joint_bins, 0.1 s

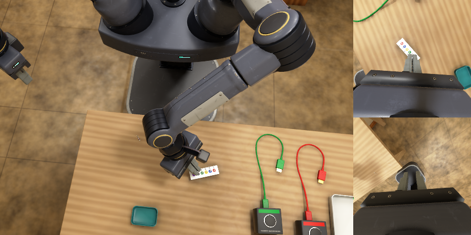R joints -22 7 -31 99 -17 72 27, 400 -320 1033, 0 0 -100, -51 -86 0, 20. L joints -1 60 31 86 101 -78 -53, 549 122 844, 20 43 -88, 88 -47 -2, 2. Torso joints 479. Camera 709 87 1672, -35 -4 -94, -10 99 0

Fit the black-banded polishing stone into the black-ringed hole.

128 128 128 128 128 128 128 47 128 129 128 128 128 128 128 0 128
